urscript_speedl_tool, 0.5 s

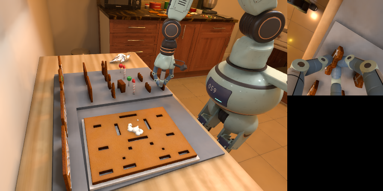R 122 404 725, -1 100 -1, -93 -1 -38, 6, tips 0 -13 146, 8 7 144, -7 7 144. Base. Camera 447, 5 55 83, 100 -10 0

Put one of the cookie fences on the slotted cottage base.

speedl(in_tool([0.007, 0.002, -0.041, 0.00, 0.00, 0.03]), a=5)
rq_move(255)
set_thumb([0.000, 0.000, 0.000])
set_index([0.007, -0.001, 0.002])
set_middle([-0.007, -0.003, 0.004])
set_base([0.000, 0.000, 0.000])
